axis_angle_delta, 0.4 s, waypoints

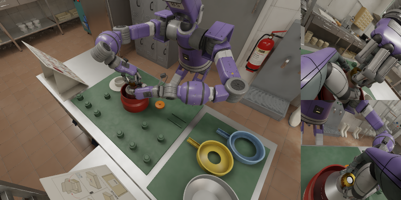R 534 -41 1048, -1 0 -100, -68 73 1, 32, tips 15 23 124, 24 70 125, 7 70 126, -10 40 66. L 535 -35 1018, -20 -94 -29, -98 21 0, 26, tips 15 -18 124, 15 -74 126, 6 -44 66, -10 -42 58. Base. Camera 892 434 1585, -46 -44 -77, -66 75 -4

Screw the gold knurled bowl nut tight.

right position: 0.0 0.0 -0.1; rotation: -0.02 -0.01 -1.00 28.5; gripper: 1.4; thumb: 0.2 2.0 -0.5; index: -0.2 -0.9 -0.2; middle: 0.0 -0.9 -0.4; ring: 0.0 0.0 -0.3
left position: 0.0 0.0 0.0; gripper: 1.1; thumb: 0.0 -0.6 -0.1; index: 0.0 0.6 -0.1; middle: 0.0 0.0 0.0; ring: 0.0 0.0 0.0
base: 0.0 0.0 0.0
